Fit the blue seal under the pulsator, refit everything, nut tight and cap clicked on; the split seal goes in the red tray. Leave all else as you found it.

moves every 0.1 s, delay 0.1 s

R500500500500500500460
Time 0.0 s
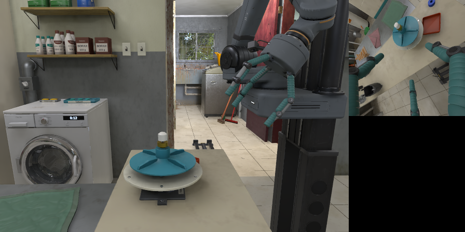C513 R544528398439579490495509599128e570430445

R497500500497504498460
R491501501492512495460
R484501502487521492460
R478501503482529489460
R476501503480533487460
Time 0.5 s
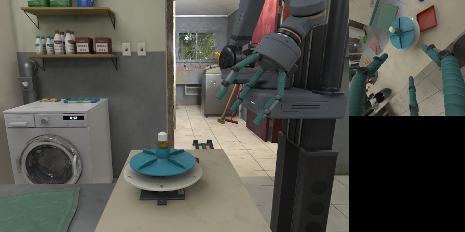C513 R539529399444582491519523595105e567430447

R475501503480536487460
R475501502481537487460
R475501502483537487461
R475501503484537488500
R475502503486538489500
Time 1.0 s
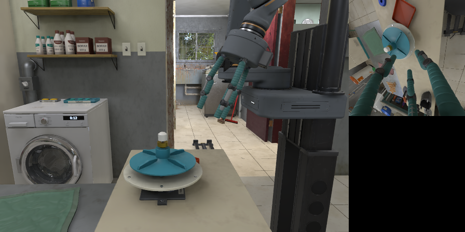C513 R524529400462592494584537541055e555430455

R475502503487539489500
R474502502488540489500
R474502502490540489500
R475502502492540489500
R476503502493540490500
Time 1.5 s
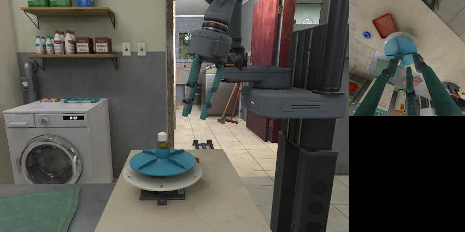C513 R510530402480598497591518463044e545432454

R475504503495541490500
R475505503496541491500
R476506502497541491500
R481507502499536492500
R487508501500527494500
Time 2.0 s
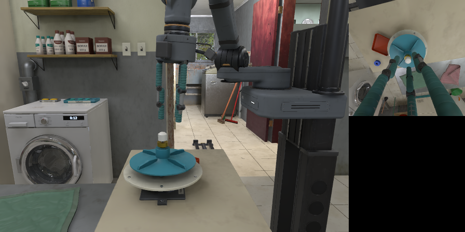C513 R497533404497600500541501409044e532438448

R494506500500516497500
R498503500
hold
hold
hold
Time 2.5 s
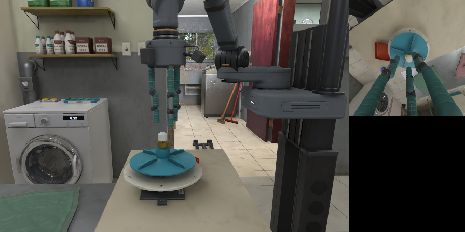C513 R495535404500600500528500404044e529440447

R494505499
R490511499
R492518499
R496523499
R499520500
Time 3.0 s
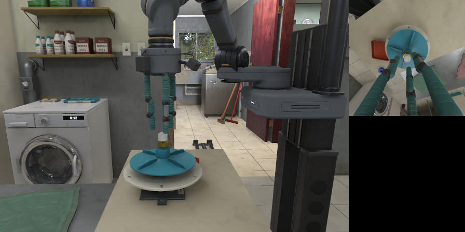C513 R492541403500600500528500404044e527442445

R500513500
R500507500
hold
hold
R500499500500500500460
R500499500500500500460
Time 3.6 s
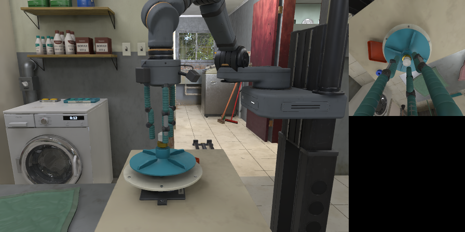C513 R492546403500600500528500404044e525445444

R500500500500500500460
R500500500500500500460
hold
hold
hold
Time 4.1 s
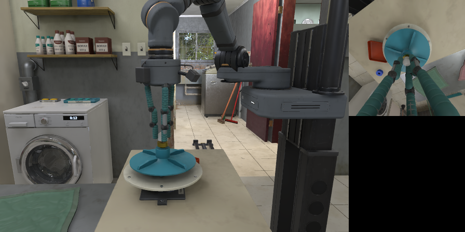C513 R492546403500600500528500404023e525445444

hold
hold
hold
hold
hold
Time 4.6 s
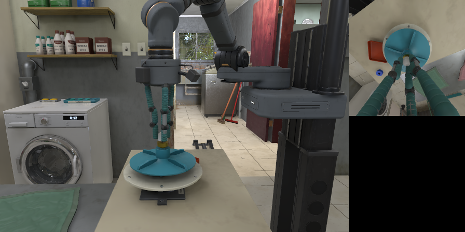C513 R492546403500600500528500404022e525445444

R500495500
R500491500
R500483498500502500500
R499474494500506501500
R498471480500511501500
R498486465501516500500
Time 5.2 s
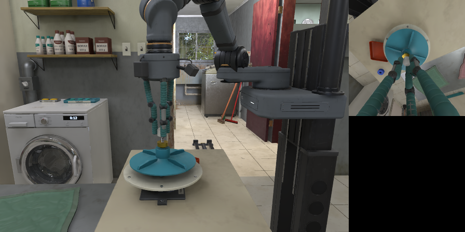C513 R492540402500600500524500403022e526443444

R495497452501519500500
R495504448501521500500
R497513450500522501500
R497524453499522501500
R497536462499522501500
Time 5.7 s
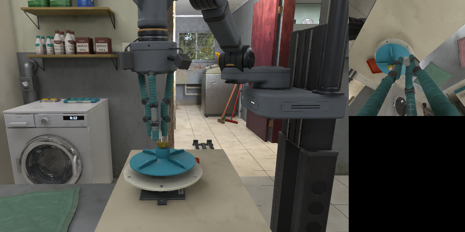C513 R490539379501600501489501401022e524453424

R497545471499522501500
R498550481499522501500
R499552488499522501500e494534489
R499552494499521501500
R499549498500519501500
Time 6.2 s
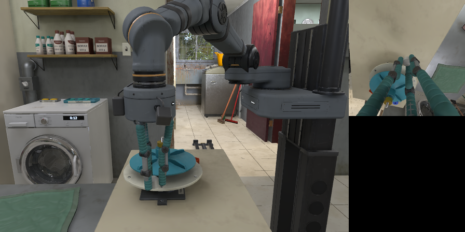C513 R489562364501600501450501414022e521472410

R500538500500514501500
R501527500499510500500
R501516501499505500500
R500510501
R500505501
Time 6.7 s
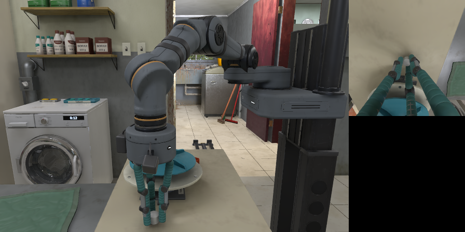C513 R488581363500600500431500428022e519483408

R500502500
hold
hold
R500501500500500500525
R500500500
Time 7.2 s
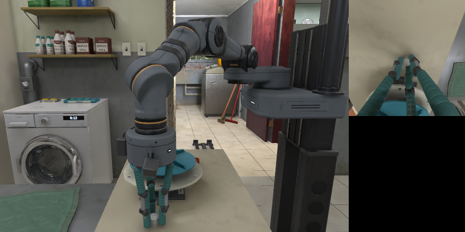C513 R489581364500600500431500428022e519484408

hold
R500498500
R500493500500504500500
R500485500500509500500
R500471501501516500500
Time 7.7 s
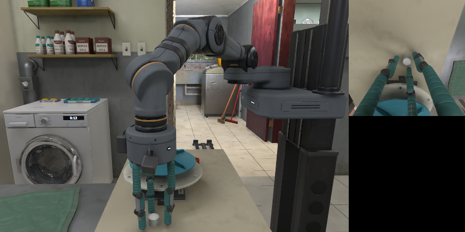C513 R489578363500600500426500432047e519481409

R500459501501523500500
R501451504500528500500
R501448508500531500500
R501449516501531500500
R502453524501531500500
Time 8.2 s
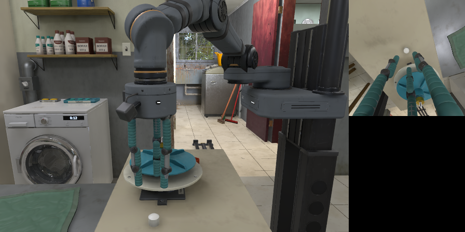C513 R489552367500600500402500478047e522464414

R503462535501532500500
R504471545501532499500
R504484551500531499500
R504494553500530499500
R505505550501529499500
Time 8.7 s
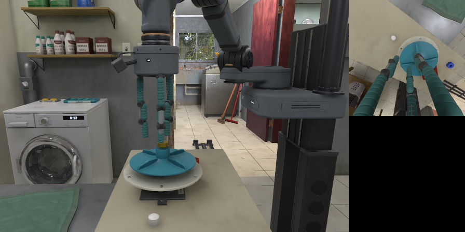C513 R491539391500600499407500536047e525446436

R505513542501527499500
R503520525501522499500
R501524511501516500500
R500521503501508500500
R501514500501502500460
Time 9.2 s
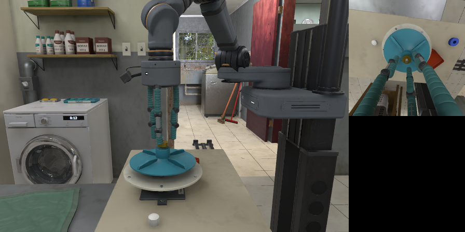C513 R492548403500600500425500566047e525444443

R500507500500500500460
R500502500500500500460
R500500500500500500460
R500500500500500500465
hold
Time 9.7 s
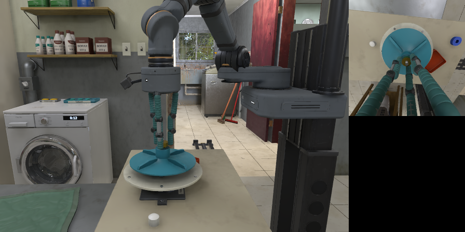C513 R492551403500600500426500567028e524445441

hold
hold
hold
hold
hold
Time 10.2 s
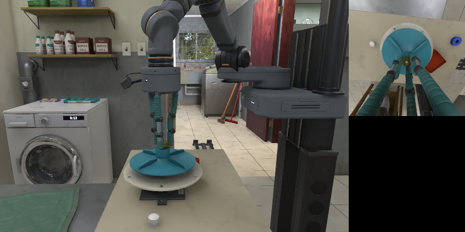C513 R492551403500600500426500567027e524445441

hold
R501500500500493500500
R501500500500484500500
R501500500500469499500
R501500500500455499500
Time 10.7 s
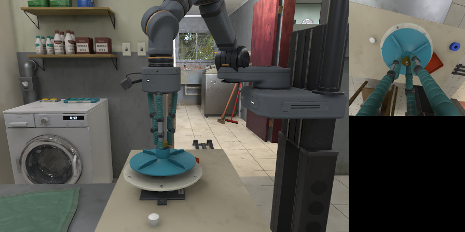C513 R492551403500600500411500546027e524445441

R501500500500448499500
R501500500500446499500e499504503
R501500500500445499500
R500500500500445499500
R500500500500445499500
